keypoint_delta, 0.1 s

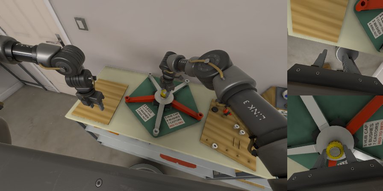R 150 606 500, 0 100 0, 38 0 -92, 50. L -250 508 319, -1 100 0, 96 0 -27, 51. Base. Head 9 52. Camera 711, 0 79 62, 100 0 0

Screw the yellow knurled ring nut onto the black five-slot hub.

R500506500505500492498500510 L500500500 B500500500
